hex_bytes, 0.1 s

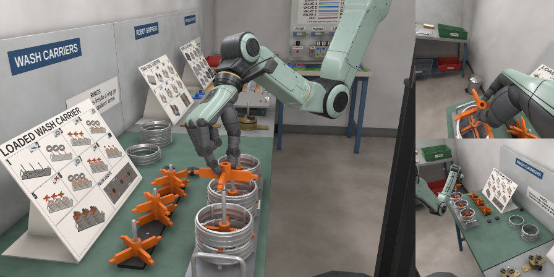R 24 318 705, 19 94 -28, -82 0 -57, 9, tips 20 35 148, 21 72 150, 8 54 76, -13 51 67. Base. Camera 543, -1 35 94, 100 2 0

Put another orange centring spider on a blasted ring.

7F580981380A8007E5FFF800800800800800800800800800800800800800800800
